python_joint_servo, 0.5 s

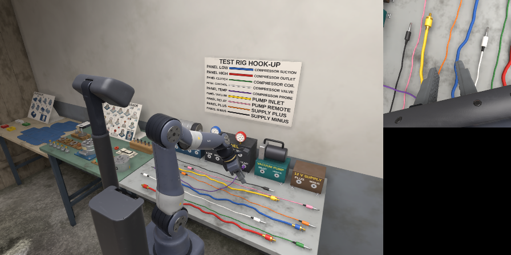R joints 13 6 107 -29 50 66, 408 -165 977, 23 -44 -87, -89 -45 -1, 29. Torso joints 410. Base. Camera -466 -441 1643, 77 49 -41, 52 -85 -3
arm.servo_j([0.225, 0.102, 1.871, -0.508, 0.881, 1.148])
arm.gripper.move(0.029)
torso.move(0.410)
base.move(0.000, 0.000, 0.000)

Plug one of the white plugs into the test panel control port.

arm.servo_j([0.351, 0.169, 1.986, -0.637, 0.847, 1.522])
